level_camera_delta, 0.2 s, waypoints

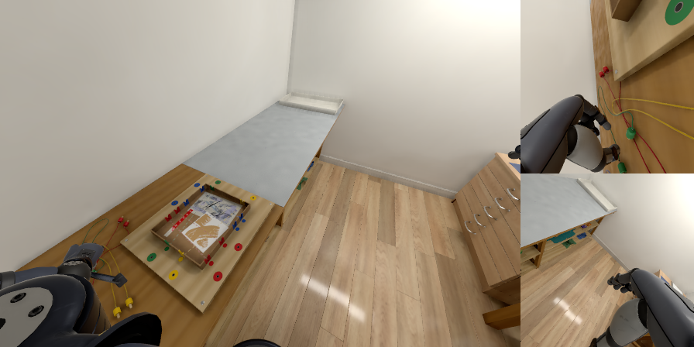R 430 165 195, 0 100 0, 34 0 94, 96, tips 15 -12 123, 21 106 124, 4 106 125, -13 107 122, -28 104 102. L -563 589 233, -66 75 -9, 14 0 -99, 14, tips 15 -27 124, 15 -68 126, 7 -44 75, -10 -40 66, -22 -39 59. Base. Head 20 40. Camera 1444, 0 64 77, 100 0 0

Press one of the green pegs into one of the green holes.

R500500500 L501519501499499499499t500500500i500500500m500500500r500500500l501501498 B500500499 E498500
